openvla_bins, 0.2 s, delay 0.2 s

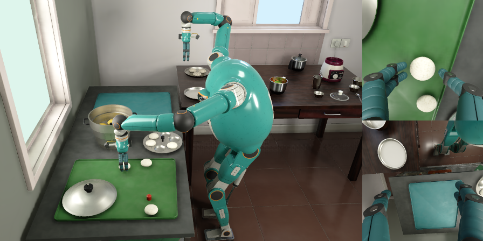R 28 -419 2128, -2 86 51, 4 51 -86, 126, tips 0 -75 146, 12 74 147, -12 74 147. L -276 210 1632, -1 86 51, -13 -50 85, 64, tips 0 41 145, 12 -40 147, -12 -39 147. Base. Camera 1046, 2 -86 -51

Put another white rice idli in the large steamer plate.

128 128 128 128 128 128 255 128 128 128 128 128 128 128 128 128 128 128 128 128 128 128 126 128 124 128 128 131 128 128 131 128 128 128 128
